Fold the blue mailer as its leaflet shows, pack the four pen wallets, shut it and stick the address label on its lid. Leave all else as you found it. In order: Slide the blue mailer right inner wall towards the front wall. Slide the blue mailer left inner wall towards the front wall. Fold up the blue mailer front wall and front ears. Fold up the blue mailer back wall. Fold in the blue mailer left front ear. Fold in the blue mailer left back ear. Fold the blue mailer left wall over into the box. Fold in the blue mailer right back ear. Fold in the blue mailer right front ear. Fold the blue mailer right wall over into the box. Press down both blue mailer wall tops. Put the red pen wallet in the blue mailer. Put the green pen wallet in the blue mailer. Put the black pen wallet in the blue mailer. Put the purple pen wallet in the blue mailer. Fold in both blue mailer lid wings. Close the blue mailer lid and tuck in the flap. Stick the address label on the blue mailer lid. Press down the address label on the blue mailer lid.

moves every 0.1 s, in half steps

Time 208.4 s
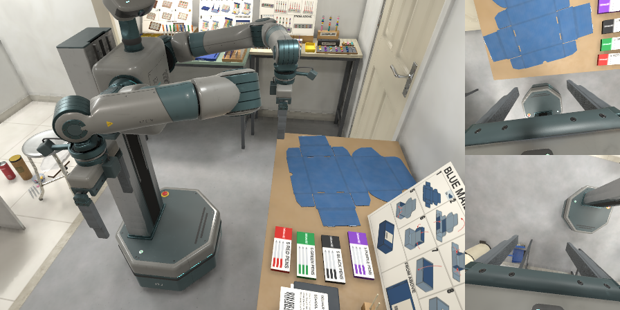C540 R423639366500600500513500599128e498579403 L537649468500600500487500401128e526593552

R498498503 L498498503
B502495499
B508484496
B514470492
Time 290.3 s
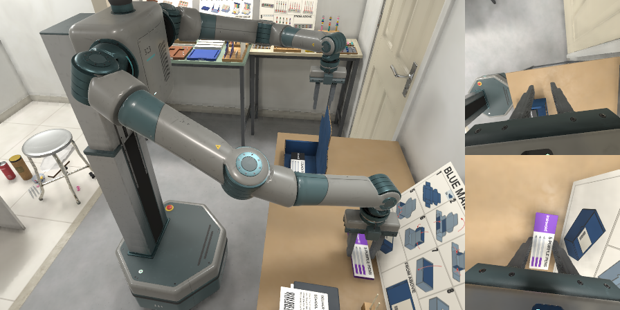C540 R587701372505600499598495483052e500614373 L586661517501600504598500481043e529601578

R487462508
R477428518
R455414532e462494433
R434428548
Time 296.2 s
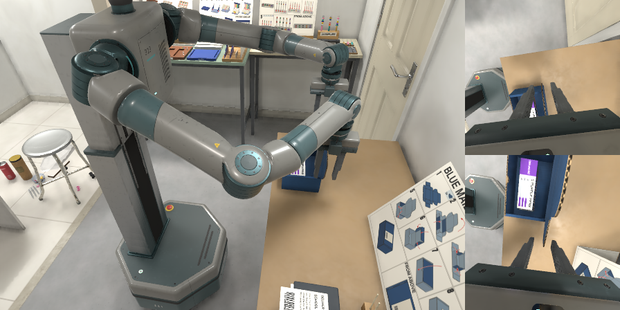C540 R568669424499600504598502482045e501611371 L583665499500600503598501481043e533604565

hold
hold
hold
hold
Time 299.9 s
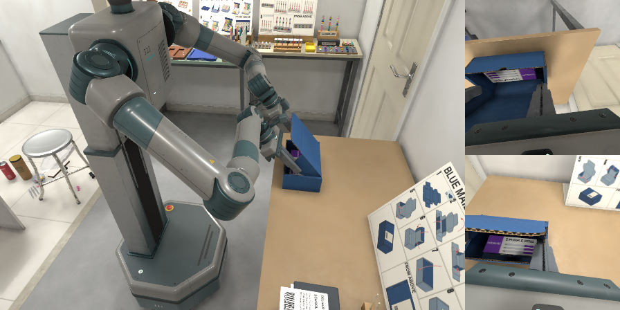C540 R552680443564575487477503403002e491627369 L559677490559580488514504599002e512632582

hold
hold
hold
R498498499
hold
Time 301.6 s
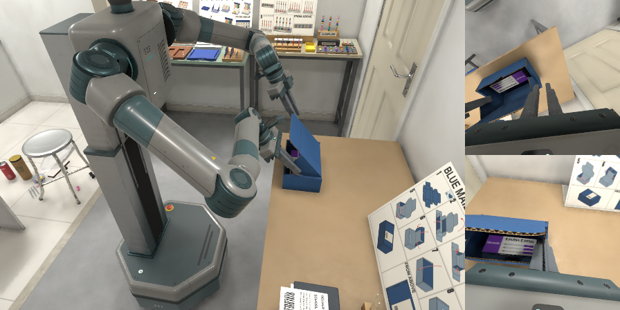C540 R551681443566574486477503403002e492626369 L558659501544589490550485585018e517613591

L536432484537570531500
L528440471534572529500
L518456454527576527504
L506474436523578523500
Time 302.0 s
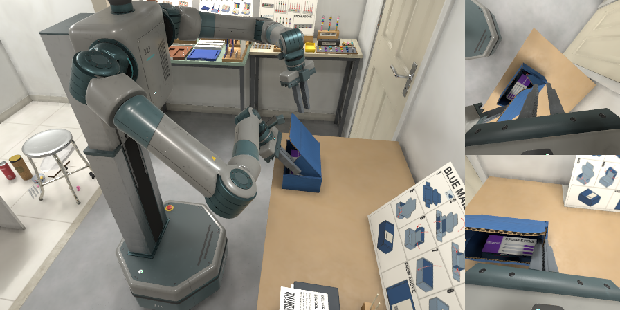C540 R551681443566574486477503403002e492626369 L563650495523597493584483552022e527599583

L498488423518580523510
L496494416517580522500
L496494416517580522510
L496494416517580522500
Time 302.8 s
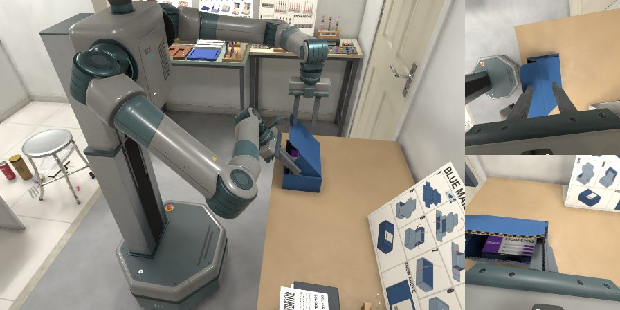C540 R551681443567573487478503403002e492626369 L557652472500600500598500481051e537594554

R499498502501500498528 L481506496
L491502499
hold
hold
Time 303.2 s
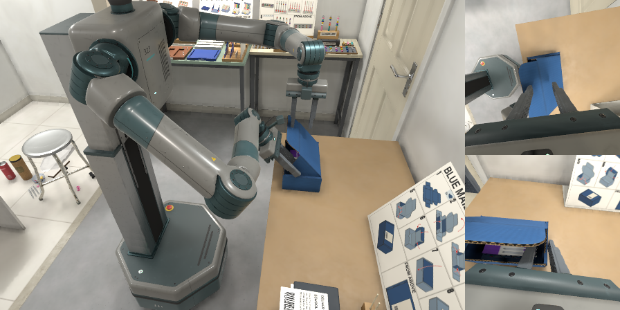C540 R552681443567573487478503403030e492626369 L556652472500600500598500481051e537595554

R498502499497498498500e517472500
R497508493494494491500e547420504
R496518488489492487500e568380514
R489530485e563392525
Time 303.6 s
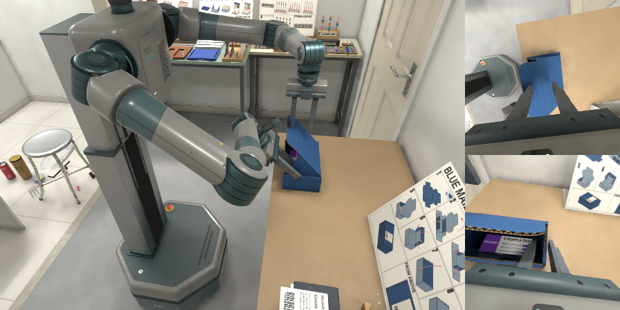C540 R551683442571569487481501402030e498616370 L556652472500600500598500481052e537595554

R484536488e547424531
R485528494e525462520
R491512499500500500470
hold
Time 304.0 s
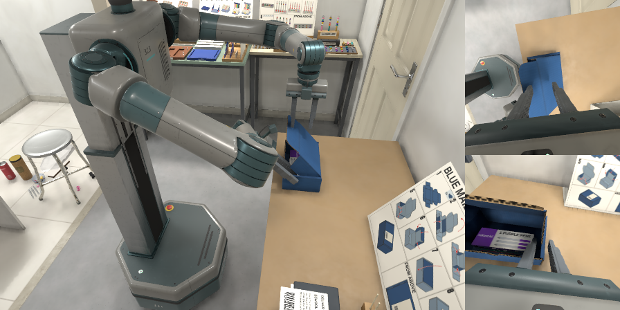C540 R550688441572568486481500402016e503606374 L556652472500600500598500481051e537595554

hold
hold
L494502501
L486514502
L478526504
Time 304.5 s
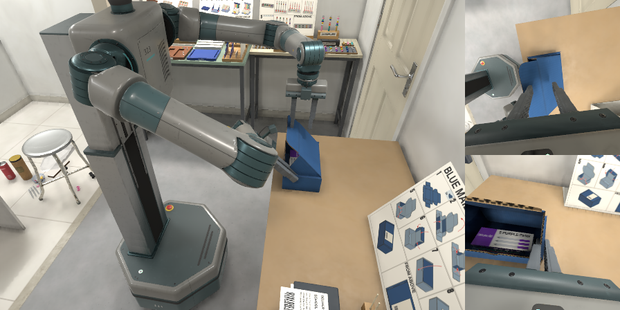C540 R550688441572568486482500402008e503606374 L555653472500600500598500481052e537596554

L474536506
L478540504
L485546504
L494548501
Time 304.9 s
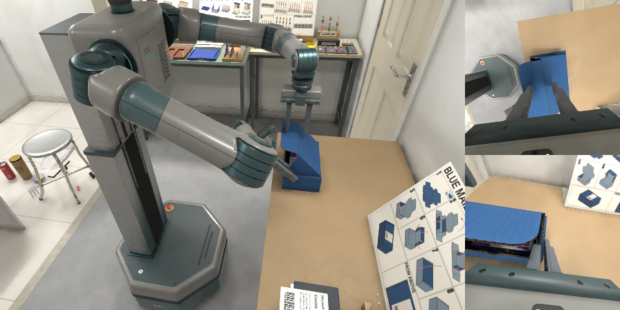C540 R549688441572568486482500402008e503606374 L552659473500600500598500481051e536600556

L508544499
L521540495
L529538494
L532534493
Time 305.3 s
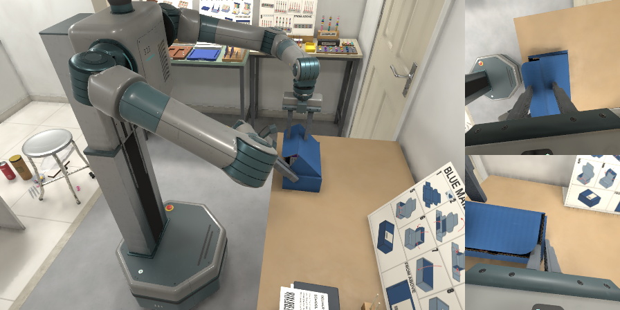C540 R550688441572568486481500402008e503606374 L553665472499600500598501481052e535603555

L523522495
hold
hold
hold
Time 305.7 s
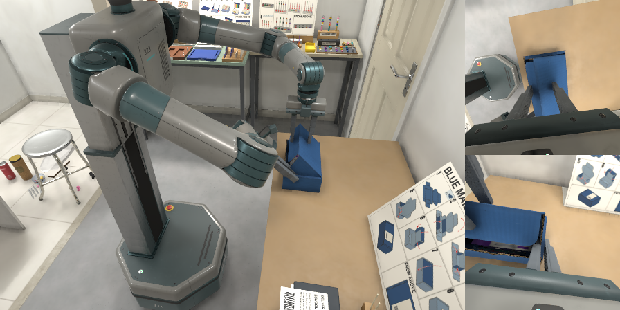C540 R550688441572568486481500402008e504606374 L557669472499600500598501481052e535604554

L506504499
L508506499500500497497
hold
R496498502500498500517
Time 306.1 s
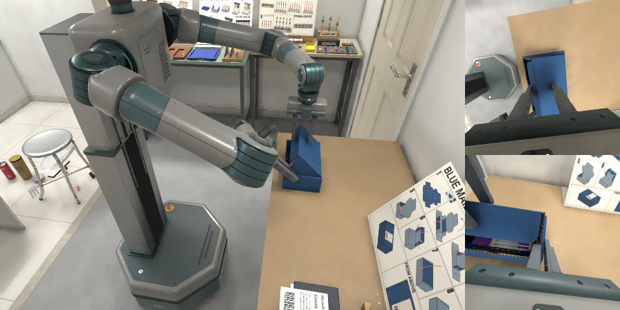C540 R550688441572568486480500402008e504606374 L558669472499600500598501481050e535604553

L503502500
hold
R498498499 L500502500500500500497
R496494499 L500502500500500500496
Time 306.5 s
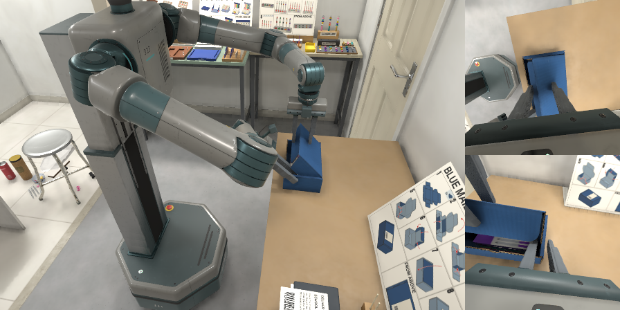C540 R549688441572568486481500402025e503606374 L558669471500600500598500481048e535604553

R473474503 L500502500
R449452510
R431434515e508480503
R429432511e509478504 L497504500500500497500
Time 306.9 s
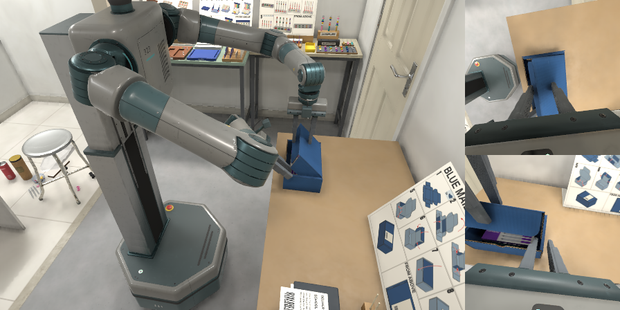C540 R543681442572568487482500402025e504605373 L558669471500600500598500481047e535604553

R441446490e501478488 L494512501498500486500
R455466463499500502500e487480464 L488520504496500475500
R467482425493492510500e470456425 L485528504493500468503
R475492397487484518500e454432396 L485530504493500465500
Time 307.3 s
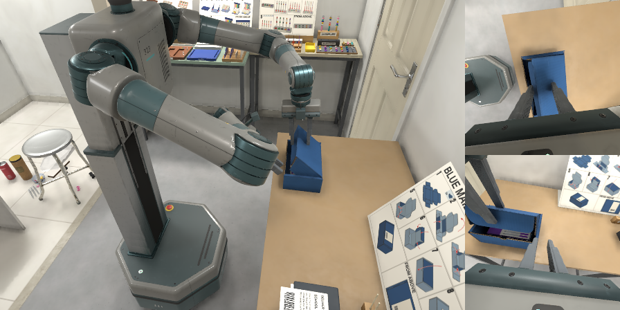C540 R534674438571569487483499401025e502600368 L557672472512599498597488481050e534606557

R477494378483478524500e438412377 L486530502491500464500
R477494373483474527500e423404377 L486532502492500463497
R474494374481472526500e406422377 L489532502491500464500
R476494375480472525500e388454378 L489530502494500471496e486528512
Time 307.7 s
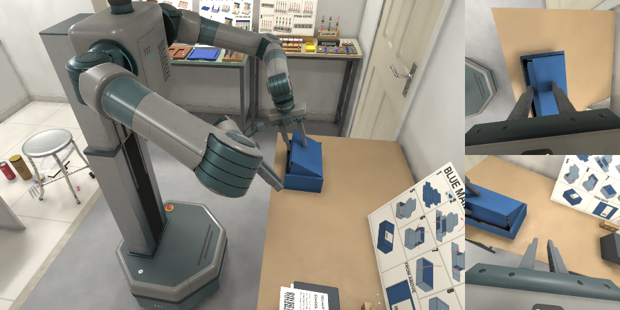C540 R531673416562577489499487401025e490585347 L555677472534594493592466482049e531612561

R476496375476468520500e376474387 L489520502500500500490
R478496376474464516503e368490399 L486506502507498535504
R477496378470460511500e362498407 L486498502513498558500
R477496378467456508500e362498419 L488492504514500566505
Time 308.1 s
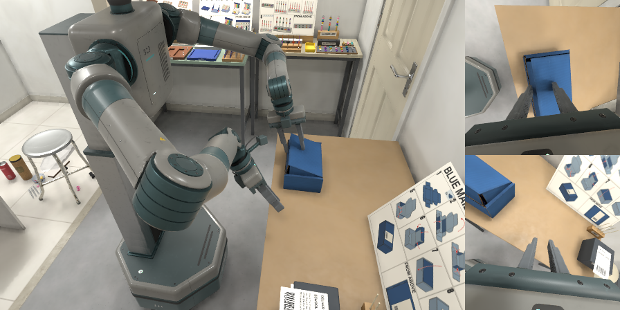C540 R527673394556582489521473406028e468582328 L553679472524597496595476481051e532610560

R475496379465454507500e361500430 L485500504512500565500
R477494381465452504505e361500443 L485506504511500557503
R476494382465450504500e362500453 L488520504507500539500
R477496381463450503503 L490528503505500521500
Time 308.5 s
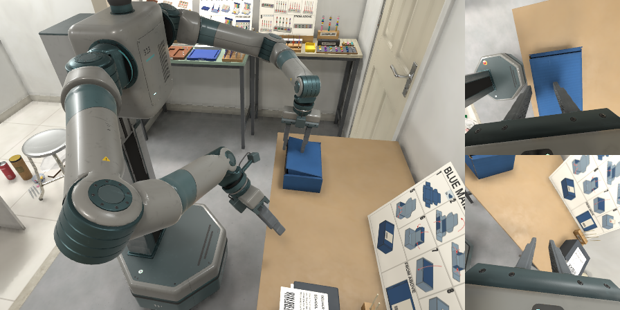C540 R524673373557582488547456423033e443582316 L551680473489599502598511481057e534609553

R477496381463450503500 L493526503
R477494383463450503503e383492481
R476496382463450503500
R476496382463452503503
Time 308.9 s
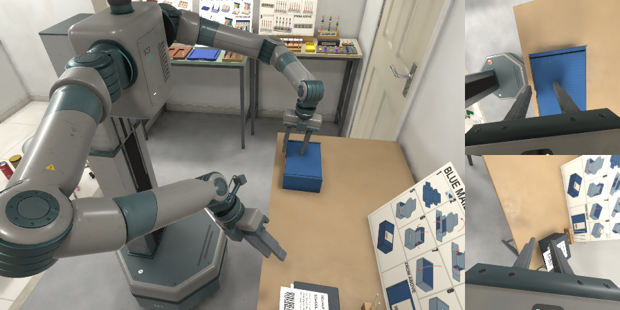C540 R520672352559580488567444452039e422580312 L550683473486599503597514481057e533610552

R476496382463452503500
R478494389466454503503
R484494422476466503500
R492496460
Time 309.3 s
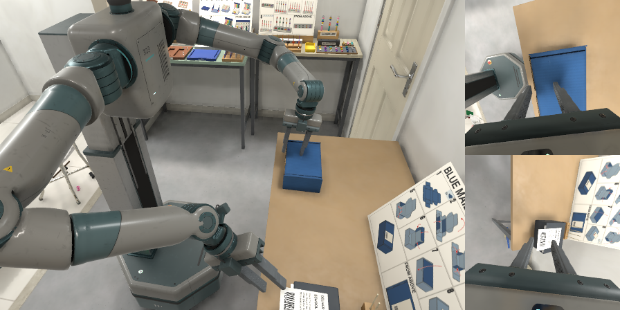C540 R517672333561579489577438483045e406579311 L550683473487599503597514481057e533610552

hold
hold
hold
hold
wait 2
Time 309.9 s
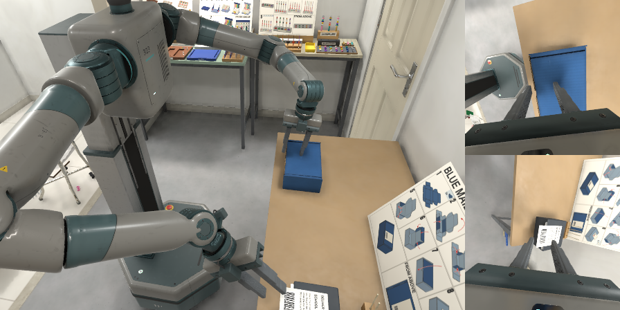C540 R517672331561579489577438486045e405579311 L550683473487599503597514481057e533610552

R498496506
hold
hold
R500498503
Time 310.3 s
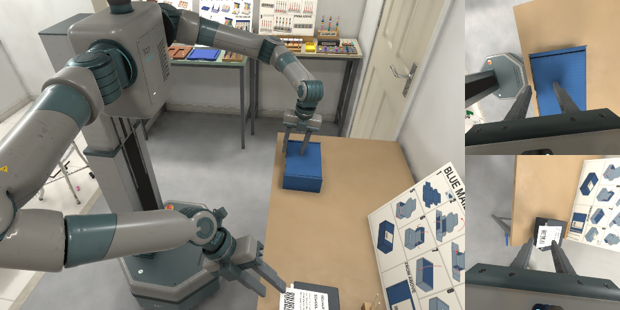C540 R517672332561579489577438486045e405579311 L550683473487599503597514481057e533610552

hold
hold
R514518498 L507470515498500499500
R531540495 L520444531500500497497
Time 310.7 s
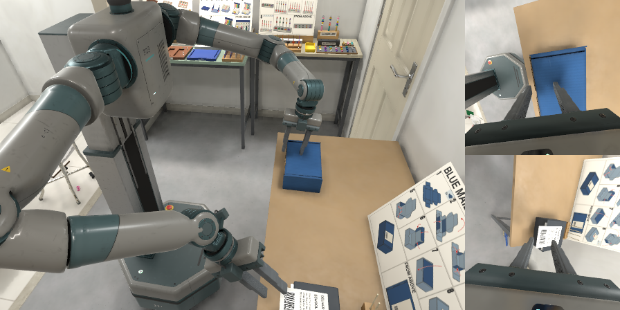C540 R518673331561579489577438486045e406579311 L551681474487599503597513481057e533610552

R545556492 L546438560497500493500
R546556494 L564460582497500490489
R532538496 L576480601496500488500
R516516499500500500485 L581488607498500486490
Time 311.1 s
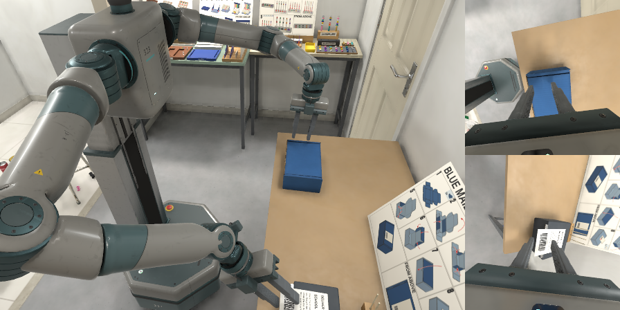C540 R525683330560579489578439485041e418582311 L562674487493600501598508481036e533604563

R504496501 L583492611498500486500
R503488500498500499485 L578494604498500486491
R503480500 L554496575
R504476501 L529498538
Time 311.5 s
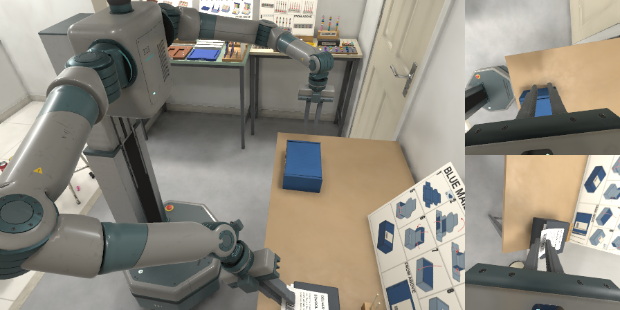C540 R526681330560579489578438486015e418581311 L574673504499600500598501481027e530601576

R502480501
L500498503
R499494502
R499496502500500500485
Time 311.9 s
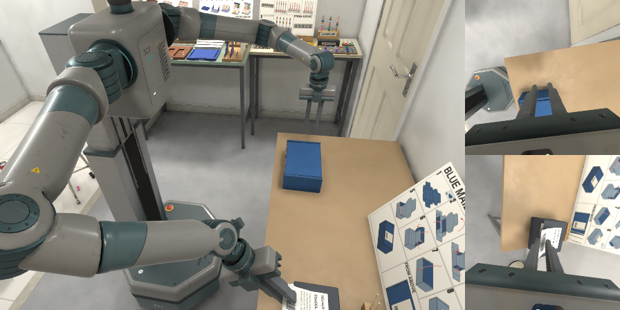C540 R526679330561579489577438486015e417581311 L575673504500600500598500481027e529601576

hold
hold
hold
hold
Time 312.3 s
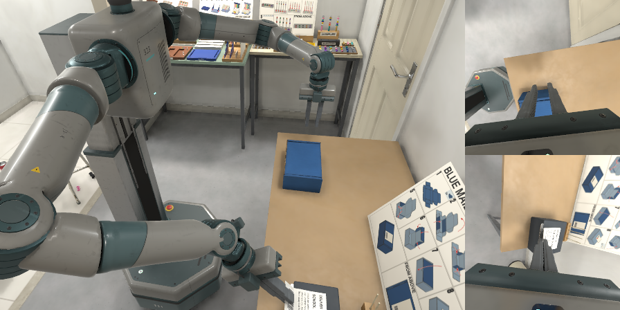C540 R526679330560579489578438486000e417581311 L575674504500600500598500481027e529601576

hold
hold
R504480501
R509460501
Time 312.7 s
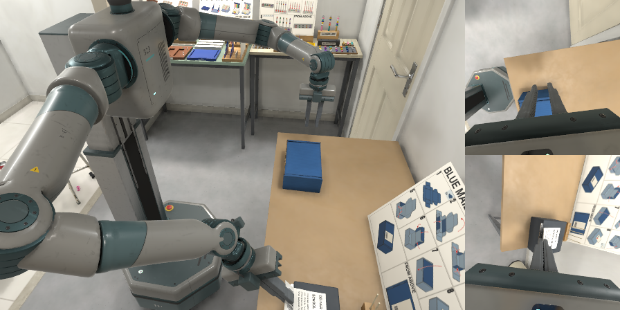C540 R526678330560579489578439486000e417581311 L575674504500600500598500481027e529601576

R512446501
R510438503
R507424507
R504408518
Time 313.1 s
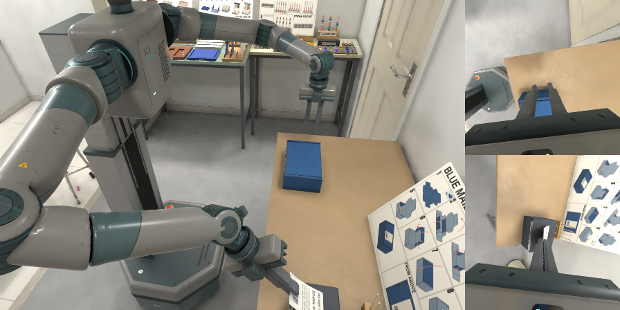C540 R528668330560579489578439486000e415578311 L575674504500600500598500481027e529601576

R509412543
R514432566
R524460593
R532480611e591490506
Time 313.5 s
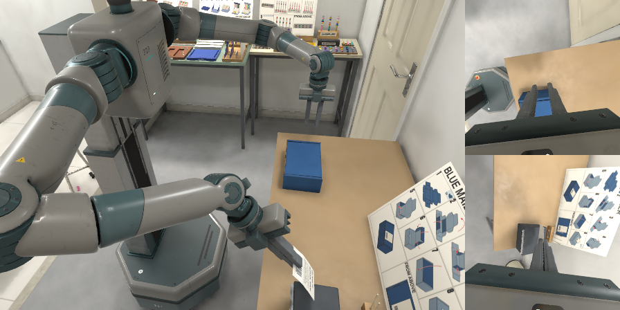C540 R531656342560579489578438486000e417576311 L574673504500600500598500481027e529601576

R535492623e611492513
R534496628502500501500e622492518
R532496631e628496527
R532496631500500503500
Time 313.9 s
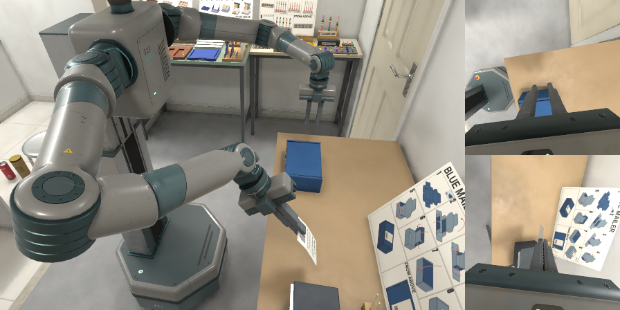C540 R536655361560579489578439485000e436575314 L575674504500600500598500481027e529601576

R532498631
R535498630
R535500630e638508564
R535498630e635504572
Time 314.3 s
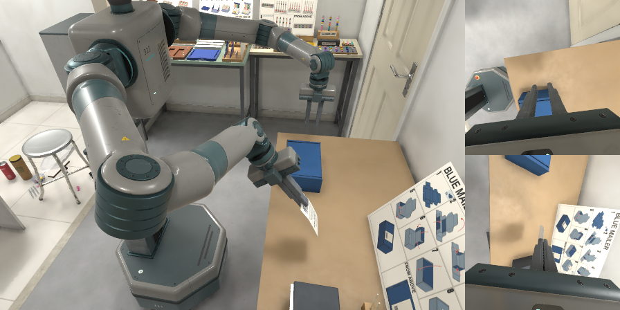C540 R543655383559580489579440485000e459576322 L575674504500600500598500481027e529601576

R532498631500500500500e631504578
R533498629e625508586
R533498629502500501500e618512593
R533498629e612512602
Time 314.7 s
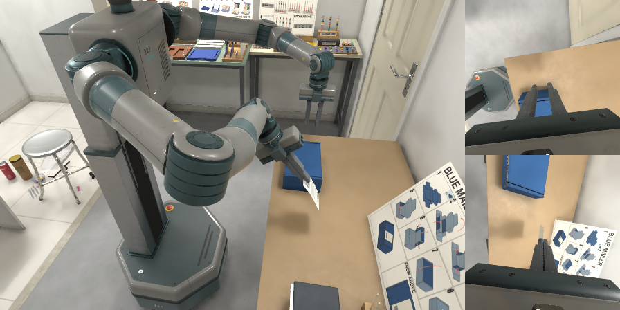C540 R548655406559580488579440485000e481577337 L575674504500600500598500481027e529601576

R532498628e604510606
R533498629500500500500
R532498628
R533500629
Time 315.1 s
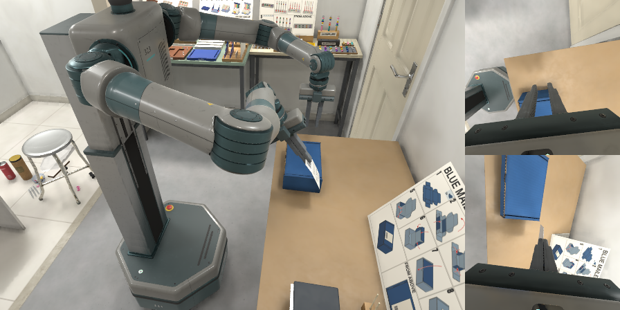C540 R555656431558581488579441485000e498579356 L575674504500600500598500481027e529601576

R532502628502500501500e571516617
R529508629e565514622
R527514627
R523518619
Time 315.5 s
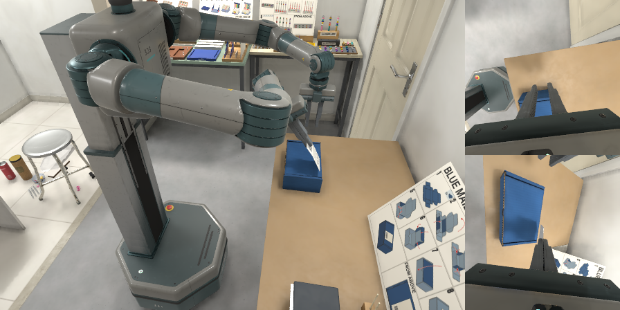C540 R560657450557581488580442485000e510581377 L575674504500600500598500481027e529601576

R514512584
R507504542
hold
hold
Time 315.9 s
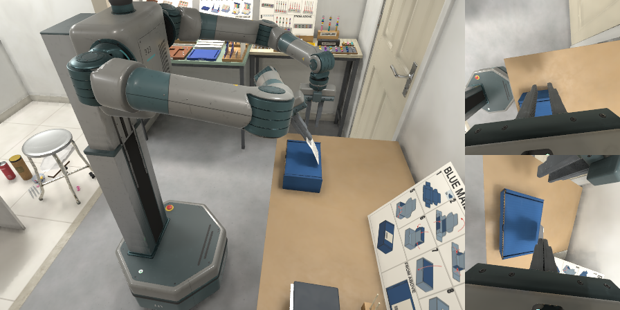C540 R562659461557581489580441485000e513584387 L575674504500600500598500481027e529601576

R497498498
hold
hold
R497498498
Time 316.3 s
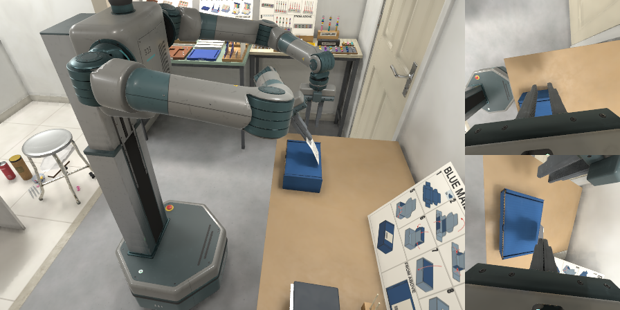C540 R562659461558581489579441485000e513584387 L575674504500600500598500481027e529601576

hold
hold
R496514495500502500500
R496528495
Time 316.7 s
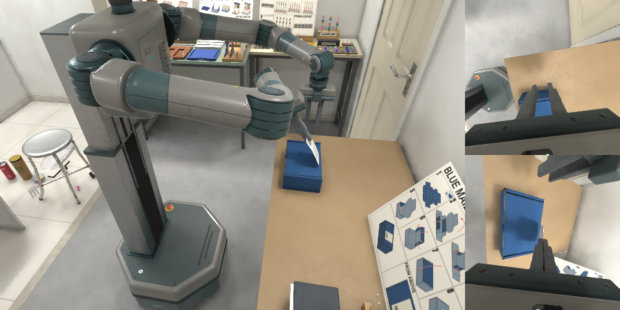C540 R562660461557581489579441484000e513584387 L575674504500600500598500481027e529601576

R488536496
R478532499
R470530504
R468530504
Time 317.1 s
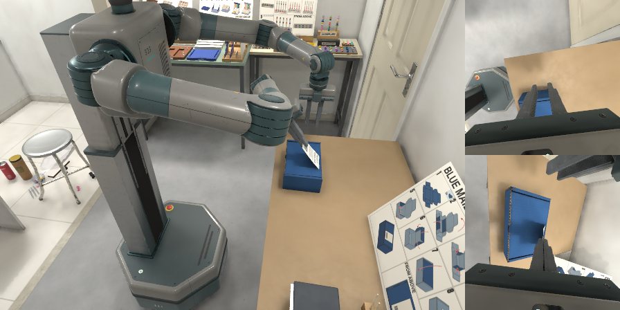C540 R559666461557581488579441484000e513589387 L575674504500600500598500481027e529601576

R469532505
R472534505
R476538503
R479538502
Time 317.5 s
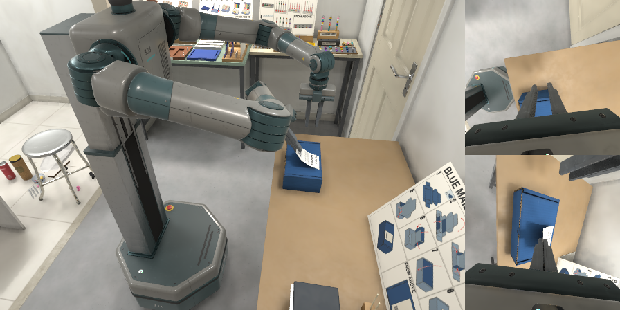C540 R555672462557581488579441484000e512593389 L575674504500600500598500481027e529601576

R484540501
R487540501
R493526500
R496512499
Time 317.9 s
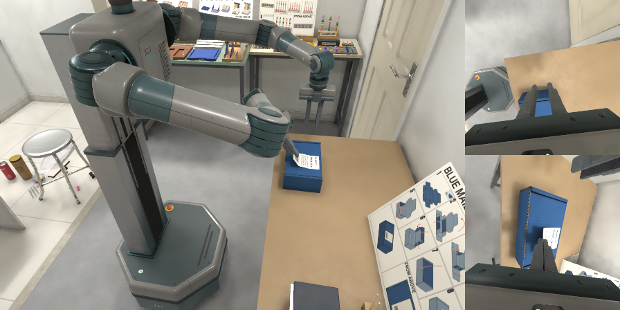C540 R553679462557581488579441484000e512598389 L575674504500600500598500481027e529601576

hold
hold
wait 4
R497498498
hold
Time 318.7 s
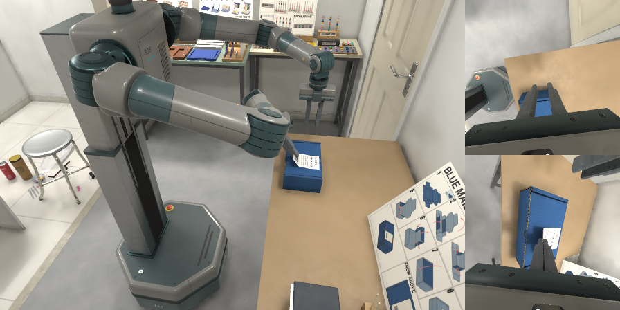C540 R553679462557581488579441484000e512599389 L575674504500600500598500481027e529601576

hold
R497498498500500500516
hold
hold
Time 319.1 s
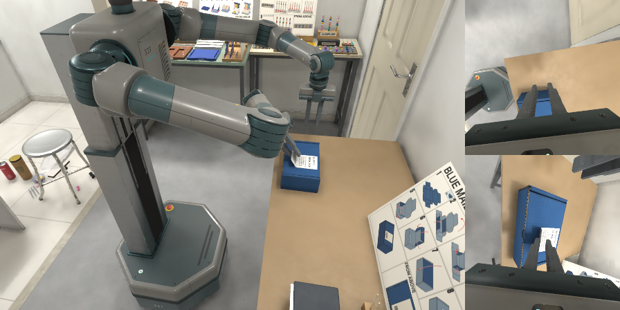C540 R552679462557581488579441484016e512599389 L575674504500600500598500481027e529601576

hold
R491492499
R479482502e503488502
R467474506
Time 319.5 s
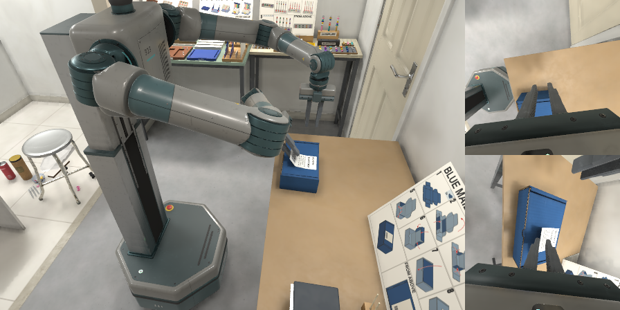C540 R551678462557581488579441484016e512598389 L575674504500600500598500481027e529601576

R458470507
R456468486 L490500476
R458462445 L482506433
R460458405500500500511 L472512394
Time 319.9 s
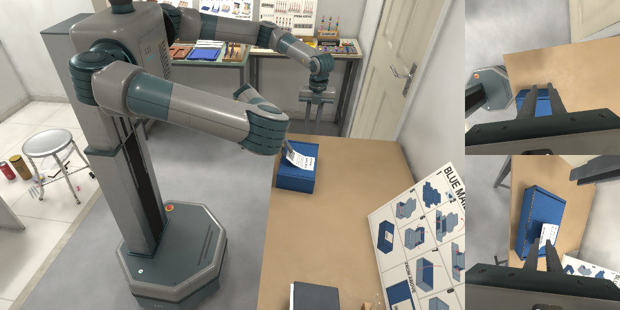C540 R544673460558581488579441484016e511595387 L574674501500600500598500481027e530602574

R460456383 L468516372
R458456379500500500511e452458385 L466516368
R459456382e445454387 L467516371
R456456385498502499511e440450388 L466516372
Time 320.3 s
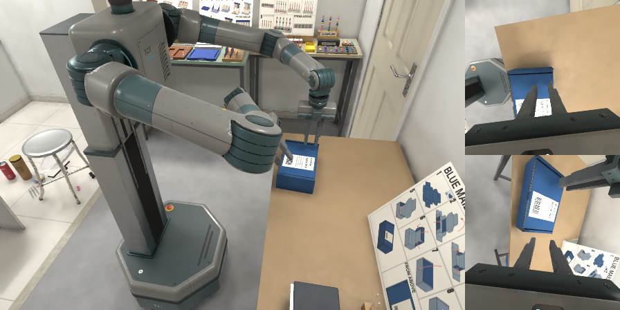C540 R538665440558581489579441484038e504588366 L569677478499600500598501481027e534605556

R457456384 L466516372
R464464406499500502511 L472518394
R480478442499500502500 L482520436
R491490479 L493524475
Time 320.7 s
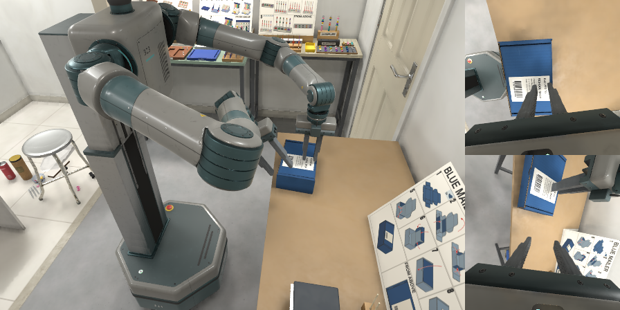C540 R532659423558581489579441484060e493581350 L564681460499600501598501481027e535608540

L498526499
L499522504498500499500
hold
L497498500
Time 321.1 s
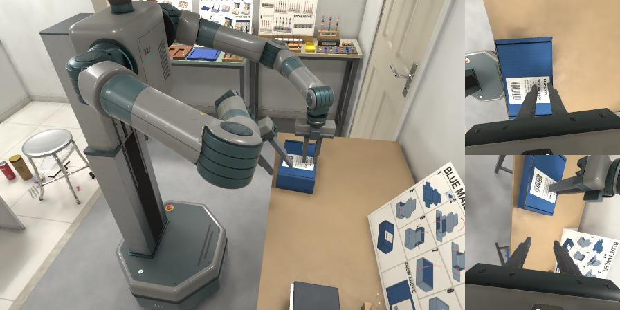C540 R532659423558581488579441484060e493581349 L564684459500600500598500481027e535609539

R498500499 L497482500
L478474504
L445476512
L431492517
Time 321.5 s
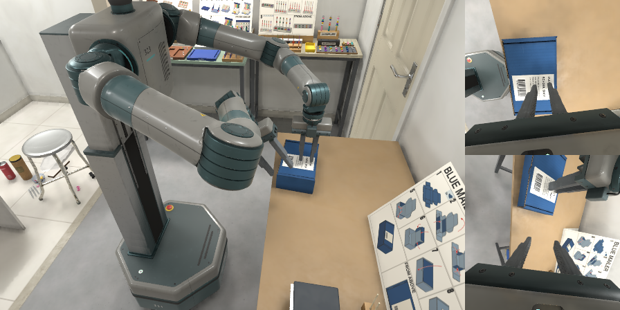C540 R532659422558581488579441484060e493581349 L559681460500600500598500481027e535608541

L448508515
L477518508
L493524503
L500520500
